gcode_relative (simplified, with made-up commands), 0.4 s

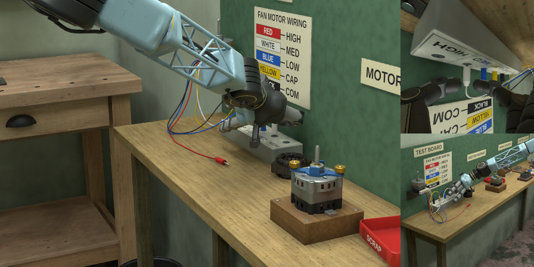R 845 -253 77, 74 41 -53, -48 88 0, 19, tips 0 -22 158, 30 122 159, 0 20 160, -30 119 162. Camera -238 -1357 522, 59 76 -29, 78 -62 -3

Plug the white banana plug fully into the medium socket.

G91 G1 X0.1 Y-0.1 Z1.3 A0.0 B0.0 C0.0 S17.3
M100 (index) 0.0 0.9 -0.9
M100 (ring) 0.0 -0.8 -0.3
